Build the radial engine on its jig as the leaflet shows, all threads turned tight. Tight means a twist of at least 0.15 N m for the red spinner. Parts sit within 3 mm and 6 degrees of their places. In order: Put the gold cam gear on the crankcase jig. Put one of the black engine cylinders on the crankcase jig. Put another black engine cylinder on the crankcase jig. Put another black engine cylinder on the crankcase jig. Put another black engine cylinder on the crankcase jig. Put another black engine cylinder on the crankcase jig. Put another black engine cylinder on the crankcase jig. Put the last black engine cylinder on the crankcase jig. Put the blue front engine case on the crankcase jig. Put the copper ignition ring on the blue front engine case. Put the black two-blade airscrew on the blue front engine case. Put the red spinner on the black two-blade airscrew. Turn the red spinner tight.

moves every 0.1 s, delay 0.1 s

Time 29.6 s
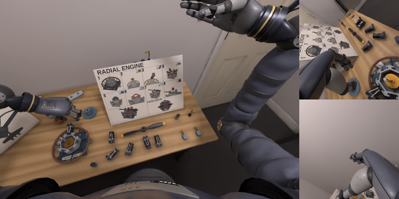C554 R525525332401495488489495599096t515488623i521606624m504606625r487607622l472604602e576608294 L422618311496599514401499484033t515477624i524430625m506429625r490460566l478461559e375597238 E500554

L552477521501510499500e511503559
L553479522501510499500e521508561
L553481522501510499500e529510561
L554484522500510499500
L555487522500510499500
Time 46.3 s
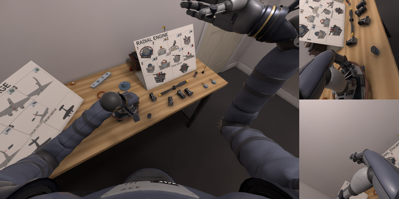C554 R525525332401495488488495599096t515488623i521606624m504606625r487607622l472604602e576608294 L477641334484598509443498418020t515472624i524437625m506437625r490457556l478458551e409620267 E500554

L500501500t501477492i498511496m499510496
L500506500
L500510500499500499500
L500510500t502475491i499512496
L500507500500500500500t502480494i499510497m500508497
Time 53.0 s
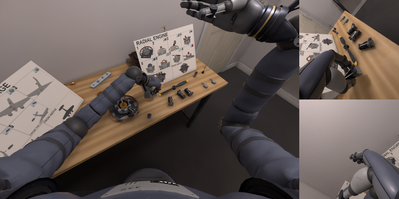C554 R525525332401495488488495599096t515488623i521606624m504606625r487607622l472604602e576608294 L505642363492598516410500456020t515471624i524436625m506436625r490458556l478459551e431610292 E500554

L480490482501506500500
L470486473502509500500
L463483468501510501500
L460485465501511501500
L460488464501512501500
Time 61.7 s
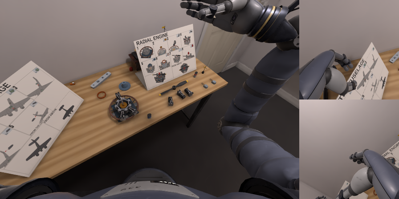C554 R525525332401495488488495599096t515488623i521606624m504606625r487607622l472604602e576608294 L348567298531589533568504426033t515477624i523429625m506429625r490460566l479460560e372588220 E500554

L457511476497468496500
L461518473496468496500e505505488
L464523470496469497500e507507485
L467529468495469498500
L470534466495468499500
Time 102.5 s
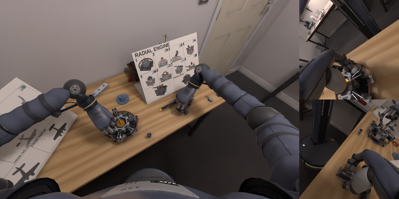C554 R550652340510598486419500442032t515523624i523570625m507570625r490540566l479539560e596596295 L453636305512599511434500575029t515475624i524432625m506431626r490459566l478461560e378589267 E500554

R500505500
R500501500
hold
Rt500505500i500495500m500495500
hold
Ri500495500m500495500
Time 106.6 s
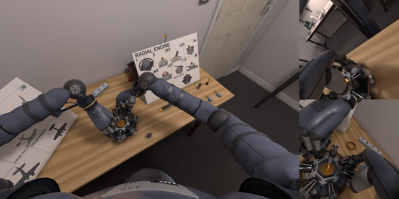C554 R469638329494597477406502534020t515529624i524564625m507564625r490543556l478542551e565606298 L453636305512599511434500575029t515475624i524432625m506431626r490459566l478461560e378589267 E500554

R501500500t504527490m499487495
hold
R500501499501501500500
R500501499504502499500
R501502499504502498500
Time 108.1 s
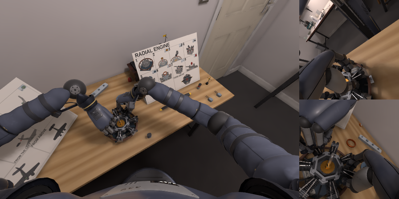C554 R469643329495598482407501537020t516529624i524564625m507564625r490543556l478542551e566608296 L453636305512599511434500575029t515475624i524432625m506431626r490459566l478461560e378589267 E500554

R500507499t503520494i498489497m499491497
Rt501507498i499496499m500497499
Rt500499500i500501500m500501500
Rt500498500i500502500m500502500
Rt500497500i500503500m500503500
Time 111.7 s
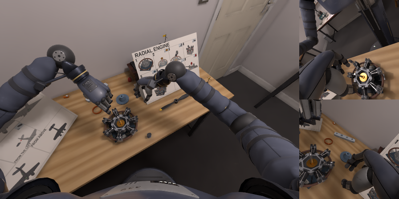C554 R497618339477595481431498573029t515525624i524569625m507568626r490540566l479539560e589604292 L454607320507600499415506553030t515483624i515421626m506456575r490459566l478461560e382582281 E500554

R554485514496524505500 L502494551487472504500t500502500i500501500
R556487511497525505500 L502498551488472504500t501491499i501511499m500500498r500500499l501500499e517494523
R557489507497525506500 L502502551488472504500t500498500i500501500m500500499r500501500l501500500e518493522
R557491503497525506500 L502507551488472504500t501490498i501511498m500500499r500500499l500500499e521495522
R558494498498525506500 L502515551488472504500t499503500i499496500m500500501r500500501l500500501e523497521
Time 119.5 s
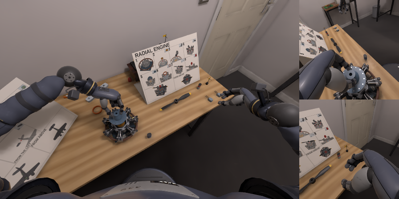C554 R583615331449579535557500582029t515525624i524569625m507568626r490540566l479539560e626595221 L464621315514593465406501466012t515472624i515436626m507455563r490457556l478458551e378585271 E500554

hold
L500507500
L499515500
L500518500
L500517500
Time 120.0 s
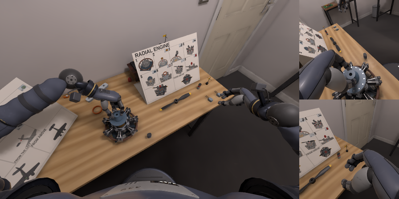C554 R583615331449579535557500582029t515525624i524569625m507568626r490540566l479539560e626595221 L464625315514593465406501466012t515472624i515436626m507455563r490457556l478458551e378587270 E500554

L500517499
L500516499
L500514500
L500512500t500494498i501507498
L500507500t500498500i500502500
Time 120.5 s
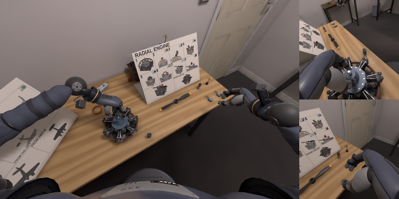C554 R583615331449579535557500582029t515525624i524569625m507568626r490540566l479539560e626595221 L464634315514593465406501466012t515472624i515436626m507455563r490457556l478458551e379590269 E500554

Lt500501500i500499500
Lt500502500i500498500
Lt500503500i500497500
Lt500504500i500496500
Lt500505500i500494500m500501505r500501502l501502502
Lm500500506r500502506l500501502
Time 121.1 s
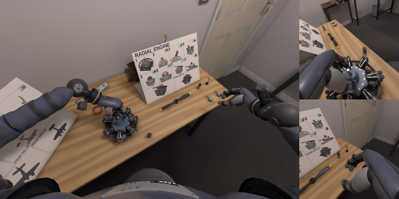C554 R583615331449579535557500582029t515525624i524569625m507568626r490540566l479539560e626595221 L464635315514593465406501466018t515476625i515431626m507455563r490457556l478458551e379590269 E500554

Lt500502500m500500506r500501504l501502506
Lm500500506r500501503l500501504
L500499500m500501505r500500502
L499493503l500500502
L497486507r500500502
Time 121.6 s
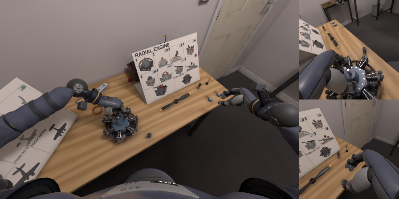C554 R583615331449579535557500582029t515525624i524569625m507568626r490540566l479539560e626595221 L464634315514593465406501466022t515479625i515427626m507457573r490459562l478461557e379590269 E500554

L495485512m500500501r500500502
L495487515r500500502l500500502
L497492511r500500502
L499497504
Lr500501501
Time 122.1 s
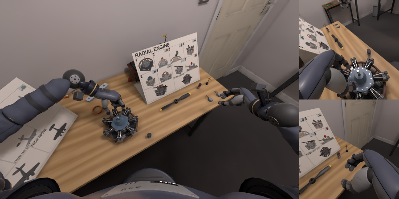C554 R583615331449579535557500582029t515525624i524569625m507568626r490540566l479539560e626595221 L462628321514593465406501466022t515479625i515427626m507457574r490459565l478461559e380588272 E500554

Lr500501501l501500500
L498500501500499501500t500503500i500497500
L486501508500496501500t500512500i500489500e494493497
L473502515501494501500t501516500i500484500
L461503522501491501500
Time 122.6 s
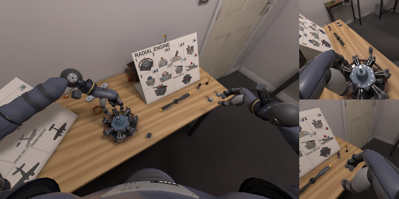C554 R583615331449579535557500582029t515525624i524569625m507568626r490540566l479539560e626595221 L456628324514593467408500461037t515488625i515418626m507457574r490460566l479461559e378586271 E500554

L453506526502489501500
L450511528502488501500t500502500
L451515527502488502500
L453520526502489502500
L457523523502490502500
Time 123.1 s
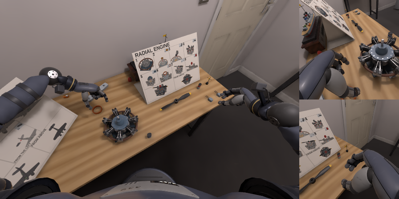C554 R583615331449579535557500582029t515525624i524569625m507568626r490540566l479539560e626595221 L430635339519594473418500442047t515495625i515411626m507457574r490460566l479461559e375583266 E500554

L468524517501492501500
L480522510501495501500
L492514505
hold
hold
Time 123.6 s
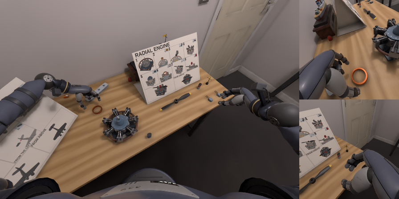C554 R583615331449579535557500582029t515525624i524569625m507568626r490540566l479539560e626595221 L420644344520595476423500436047t515495625i515411626m507457574r490460566l479461559e376586266 E500554

hold
L504507496
L508514492e499501496
L509517492
L506515495
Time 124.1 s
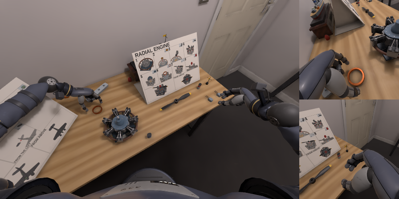C554 R583615331449579535557500582029t515525624i524569625m507568626r490540566l479539560e626595221 L423650342520595476423500436047t515495625i515411626m507457574r490460566l479461559e376587265 E500554

L504515497
L501512499
L500507500501500500500
hold
hold
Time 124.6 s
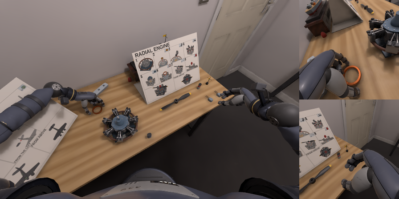C554 R583615331449579535557500582029t515525624i524569625m507568626r490540566l479539560e626595221 L423654341520595477423500436047t515495625i515411626m507457574r490460566l479461559e377589265 E500554

Lt500497500i500502500
Lt500496500i500503500
hold
Lt500497500i500503500
Lt500497500i500503500
Li500503500
Lt500497500i500503500
Lt500497500i500504500
Lt500497500
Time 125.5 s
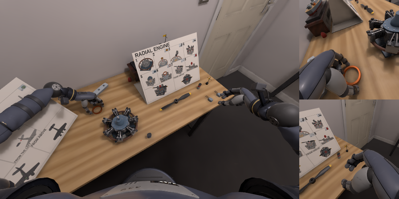C554 R583615331449579535557500582029t515525624i524569625m507568626r490540566l479539560e626595221 L423654341520595477423500436037t515489625i515417626m507457574r490460566l479461559e377589265 E500554

Lt500497500i500504500
Lt500497500i500505500
Lt500499500i500502500
Lt500494499i501506499m500500498r500500498l500500498
Lt500493499m500500497r500500497
Lt500491499i501507499m500500497l500500497
L500497500i500508499m500500497r500500497
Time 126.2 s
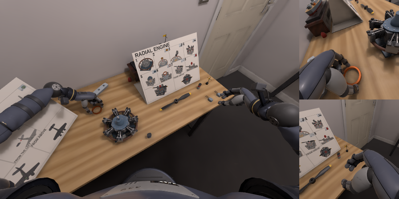C554 R583615331449579535557500582029t515525624i524569625m507568626r490540566l479539560e626595221 L423654341520595477423500436033t515487624i515421625m507457572r490460564l479460558e377589265 E500554

L500492500m500500497r500500497l501500498
L500485500m500500497l501499498
L500480500m500500497r500500497l500499498
L500478500
L500479500m500500497r499499498l500500498
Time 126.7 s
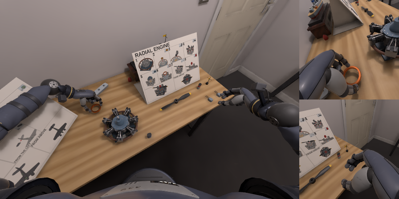C554 R583615331449579535557500582029t515525624i524569625m507568626r490540566l479539560e626595221 L423647341519595477423500436033t515487624i515421625m507457567r491460560l479460554e375586264 E500554

L500487500
hold
Lm500499499r500499499l500499499
hold
L501497500
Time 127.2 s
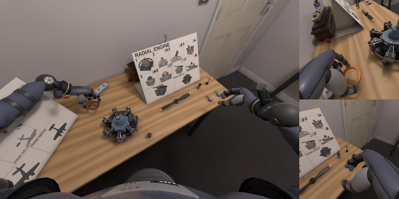C554 R583615331449579535557500582029t515525624i524569625m507568626r490540566l479539560e626595221 L423643341520595477423500436034t515487624i515421625m507456564r490459558l478459552e374585264 E500554

L503484499
L506470496500502501500
L518461489499505501500
L530458482499507500500
L537461477499509500500e497488504
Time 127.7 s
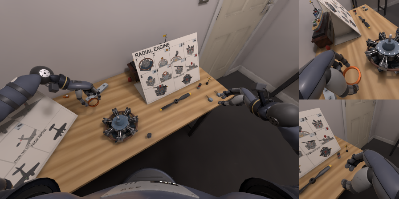C554 R583615331449579535557500582029t515525624i524569625m507568626r490540566l479539560e627595221 L431627337517595475419499441034t515487624i515421625m507456564r490459558l478459552e372580264 E500554

L541466474498510500500
L545476471498511500500
L548487470498512500500
L548500470498512500500
L543509473498510500500
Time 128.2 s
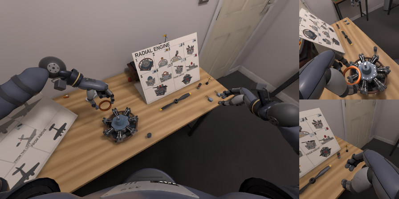C554 R583615331449579535557500582029t515525624i524569625m507568626r490540566l479539560e626595221 L456616321510595470409497459034t515487624i515421625m507456564r490459558l478459552e375580270 E500554

L529516482498507499500
L514518491499504499500
L505512496
hold
hold
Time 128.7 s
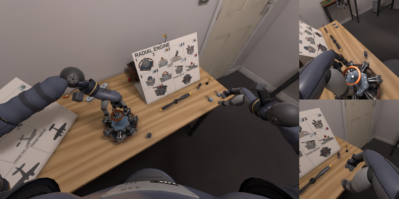C554 R583615331449579535557500582029t515525624i524569625m507568626r490540566l479539560e627595221 L464623316509594467406497466034t515487624i515421625m507456564r490459558l478459552e379585272 E500554

hold
hold
hold
L499500501
hold
hold
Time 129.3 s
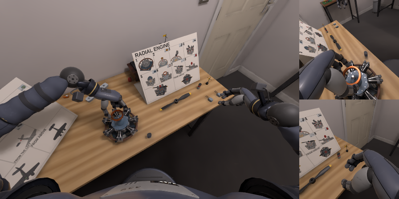C554 R583615331449579535557500582029t515525624i524569625m507568626r490540566l479539560e626595221 L464623316509594467406497466034t515487624i515421625m507456564r490459558l478459552e378585272 E500554

hold
L500500499501500500500
L500501498
L500503498
L500505499
L500506499
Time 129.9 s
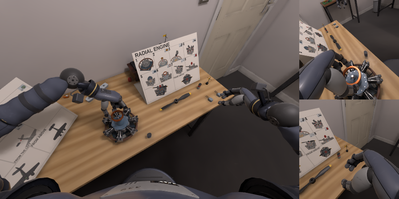C554 R583615331449579535557500582029t515525624i524569625m507568626r490540566l479539560e626595221 L464624316509594468406497466034t515487624i515421625m507456564r490459558l478459552e378586272 E500554

L500507500
L500513500
L500519500
L500521500
L500521499
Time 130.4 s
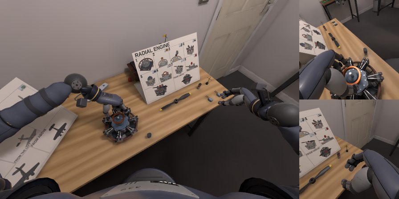C554 R583615331449579535557500582029t515525624i524569625m507568626r490540566l479539560e626595221 L464633315509594468406497466034t515487624i515421625m507456564r490459558l478459552e379588270 E500554

L499517500
L499513500t500494500i501506500r500499500
L500507500t500498500i500502500
Lt500501500i500499500r500501500
Lt500502500i500498500r500501500
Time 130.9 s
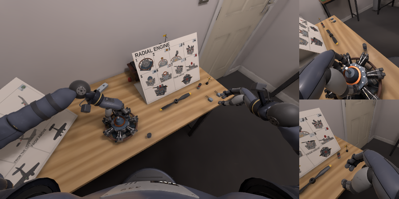C554 R583615331449579535557500582029t515525624i524569625m507568626r490540566l479539560e626595221 L464638315509594468406497466035t515488624i515420625m507456564r490458558l478459552e380590270 E500554

Lt500503500i500497500
Lt500504500i500496500
Lt500504500i500495500m500501504r500500503l500501502
Lm500501507r500501504l501503503
Lm500501507l501502504
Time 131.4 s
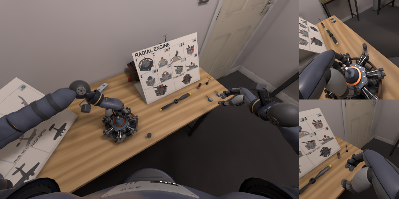C554 R583615331449579535557500582029t515525624i524569625m507568626r490540566l479539560e626595221 L464638315509594468406497466042t515492624i515414625m507457568r490459560l478460554e380590270 E500554

Lm500500506l501502503
L500498500r500500502l500500502
L499491502r500500502l500500502
L498484506r500500502e498492505
L496481510r500500502l500500502e498490507
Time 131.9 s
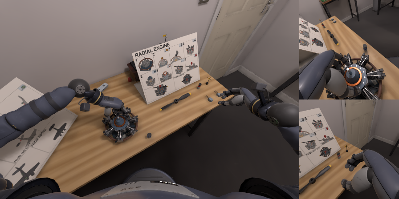C554 R583615331449579535557500582029t515525624i524569625m507568626r490540566l479539560e626595221 L464634317509594468406497466043t515493624i515414625m507457574r490460564l479461558e379589271 E500554

L495482512r500500502
L497488509m500500501
Lr500500501
hold
hold
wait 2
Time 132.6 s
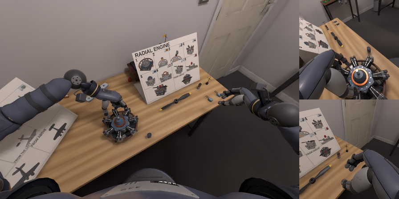C554 R583615331449579535557500582029t515525624i524569625m507568626r490540566l479539560e626595221 L462629320509594468406497466043t515493624i515414625m507457574r490460566l479461559e380587273 E500554

Rt499496501i499506501m499497497
Rt499485502i497518502m498484486
Rt500472501i497529501m498478470
Rt500469498i495530497m500480459
Rt501477497i494519496m501492467
Rm501499481
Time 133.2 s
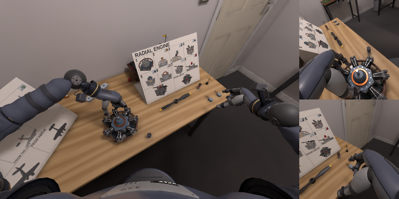C554 R583615331449579535557500582065t515493624i518601626m505544583r490540566l479539560e626595221 L462629320509594468406497466043t515493624i515414625m507457574r490460566l479461559e380587273 E500554

Rt500495499m501499491
Rm500499496
R499501501500499500500t500503501i499496500 L499498500500499500500
R491504507500492499500t500512501i499488500m500500499 L495487502500495500500
R482507515500484499500t500514501 L490476504499490499500
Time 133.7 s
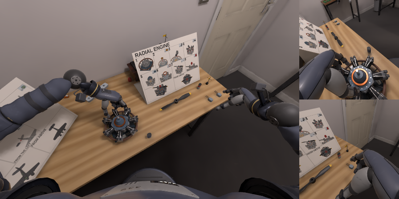C554 R581616332448579532552500585063t515492624i515597626m506544575r490540566l479539560e627593223 L461627320510594468407497463043t515493624i515414625m507457574r490460566l479461559e378586272 E500554

R474511521500476498500t500512500i500493499 L482475505498481497500
R470514525500472497500t500510500i500492500e509488544 L476479506497473496500
R468516527500470497500t500513500i500487500e495510547 L472482505496470495500
R466519527500469497500t500513500e484523549 L472484505497470495500
R466523527500469497500t500511500i500491500 L472486505497469495500
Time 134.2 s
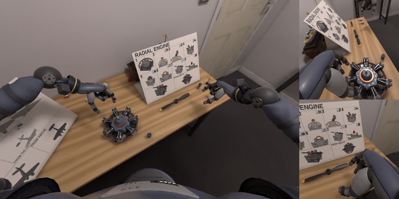C554 R565624344443582503503499600034t515512625i515579625m506544574r490540566l479539560e628593247 L450615323531591474435500424043t515493624i515414625m507457574r490460566l479461559e368573257 E500554

R465527528500469498500t500502500 L473488505497469494500
R464530528501469498500t500502500i500497500 L473491504498470494500
R465531526501471497500t500502500 L473494504499470495500
R473529519501478498500t501506499i501492499m500500499r500500499l500500499 L473497504499469495500
R483525511501486499500t500502500i500499500m500500501r500501500l501500500 L473499504500469495500
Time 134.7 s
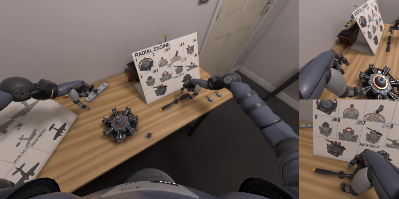C554 R547640357453584474452500588025t515519624i515573625m506543574r490540566l478539560e609604274 L435610327550587495488501401043t515493624i515414625m507457574r490460566l479461559e362554240 E500554

R493515504501494499500i500501500m500500501r500501500 L476501502500471495500
R498505501m500500501r500500501 L478503502500472495500
L478505503501472495500
R500500500500500500500 L477506504501472495500
L479507504501475495500
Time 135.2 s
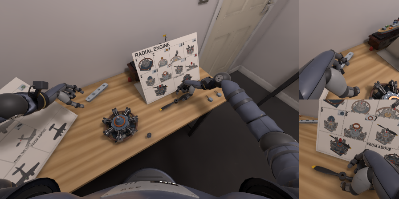C554 R545644358455585472447500585025t515519625i515574625m506543575r490540566l479539560e605606277 L422612329553582524540501409043t515493624i515414625m507457574r490460566l479461559e362546234 E500554

L484508503501480496500
L491506502501488498500
L497503501501495499500
hold
hold
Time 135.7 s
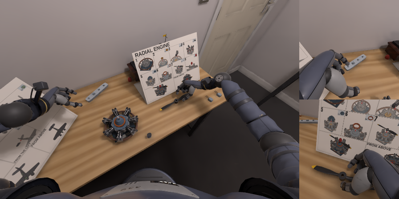C554 R545644358455585472447500585025t515519625i515574625m506543575r490540567l479539560e606606277 L418615331550579536558500418043t515493624i515414625m507457574r490460566l479461559e362547234 E500554

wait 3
L500499499
hold
hold
R499501500
R495507499
R490513497
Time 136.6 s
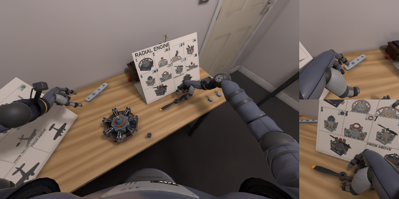C554 R544645358455585472447500585025t515519625i515574625m506543575r490540567l479539560e605606277 L418614330550579536558500418043t515493624i515414625m507457574r490460566l479461559e362547234 E500554

R490516497
R492516497 L500500500
R496514498
R499512499
R500507500
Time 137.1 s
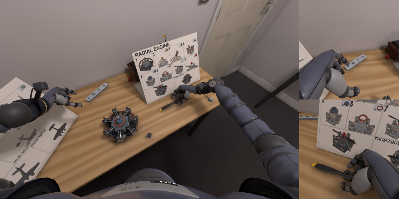C554 R541653357455585472447500585025t515519625i515574625m506543575r490540567l479539560e602609276 L418614331550579536558500418043t515493624i515414625m507457574r490460566l479461559e362547234 E500554

R500502500500500499500
hold
Rt500506500i500495500
hold
Rt500506500i500495500
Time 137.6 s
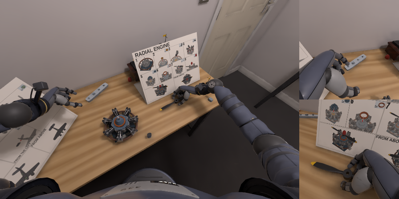C554 R541654357456585472447500585018t515524625i515570625m506543575r490540567l479539560e602609276 L418614331550579536558500418043t515493624i515414625m507457574r490460566l479461559e362547234 E500554

Rt500505500i500495500
Rt500505500i500495500
Rt500504500i500495500
Rt500505500i500495500
Rt500504499i500495499m500500499r500500499
Rt500510497i501489497m500500497r500500497l500500498
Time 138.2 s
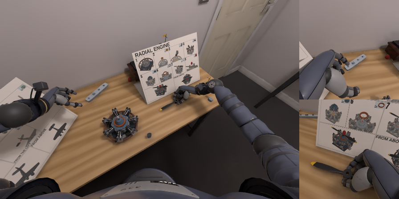C554 R541654357456585472447500585011t515528625i515566626m506543575r490540567l479539560e602609276 L418614331550579536558500418043t515493624i515414625m507457574r490460566l479461559e362547234 E500554

Rt501517494i502484494
R500499500t502518494i503483494m500500497r500500497l500500497
R500495500t502519494i503482494m500500497r500500497
R500489500t501515496i502486496m500500497r500500497l501500497
R500483500t501508498i501492498m500500497r500500497
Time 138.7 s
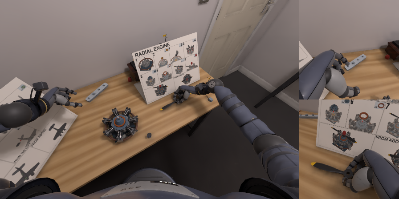C554 R541652357456585472447500585009t515530624i516564625m506544570r490540562l479539556e603609276 L418614331550579536558500418043t515493624i515414625m507457574r490460566l479461559e362547234 E500554

R500479500m500500497r500500497l501501498
R500478500i501491498m500500497l500500498
R500483500m500500497r500501497l500500498
R500492500
Rm500500497l500501498
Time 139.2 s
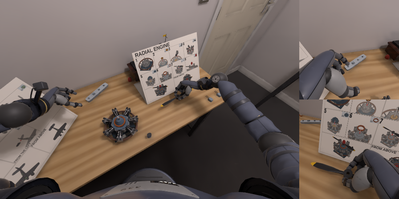C554 R541643357456585472447500585010t515530624i515565625m507544566r491540558l479540553e605606277 L418614331550579536558500418043t515493624i515414625m507457574r490460566l479461559e362547234 E500554

hold
Rm500501498r499501499
R498492499
R495479497t500509498r499501499l500501499
R486469492
R471467484
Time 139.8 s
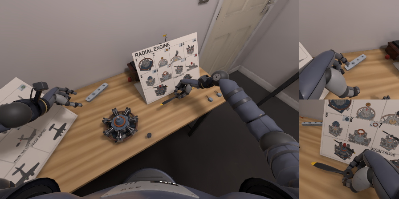C554 R539637356456585472447500585010t515529624i515565625m507545563r490542556l478541551e606604277 L418614331550579536558500418043t515493624i515414625m507457574r490460566l479461559e362547234 E500554

R460470478t501510498i502489497r500502499
R454472476t501512497i502487496
R453475476500501501500t501514496i502486495r500501500
R452478475t502516495i503484495
R452481474t502518494i503483494
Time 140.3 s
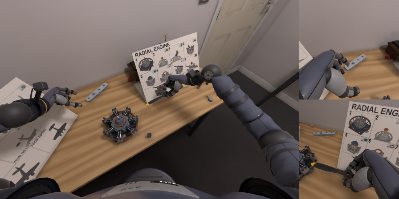C554 R517621344455585473448500585010t515530624i515564625m507545563r490543556l478542551e602606280 L418614331550579536558500418043t515493624i515414625m507457574r490460566l479461559e362547234 E500554

R450485473t502520494i503481494
R449490473501500501500
R449494473
R449499473t502516495i502483494
R450503473t501510498i501489497
